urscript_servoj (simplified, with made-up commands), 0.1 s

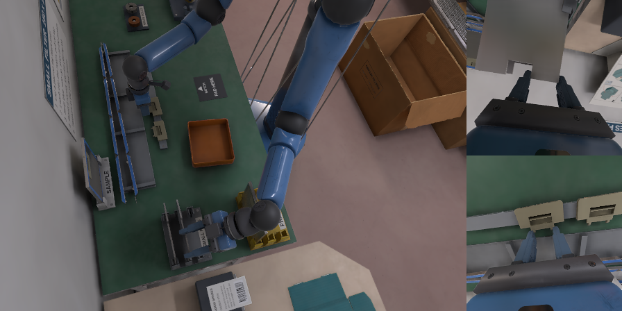R joints -25 30 60 0 -90 27, 561 9 27, 0 0 -100, 3 100 0, 35. L joints 51 17 89 50 -70 -57, 562 551 189, 86 -8 -50, 9 100 0, 52. Torso joints 702. Base. Camera 600 696 1082, -24 -35 -90, -93 35 12
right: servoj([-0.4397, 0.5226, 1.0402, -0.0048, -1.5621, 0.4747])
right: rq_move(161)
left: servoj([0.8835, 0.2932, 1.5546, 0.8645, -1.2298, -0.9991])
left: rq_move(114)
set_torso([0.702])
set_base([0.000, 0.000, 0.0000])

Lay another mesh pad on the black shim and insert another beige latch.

right: servoj([-0.4251, 0.4721, 1.1763, -0.0032, -1.6430, 0.4642])
right: rq_move(179)
left: servoj([0.8834, 0.3080, 1.6295, 0.8430, -1.2870, -0.9298])
left: rq_move(127)
set_base([0.000, 0.000, 0.0004])
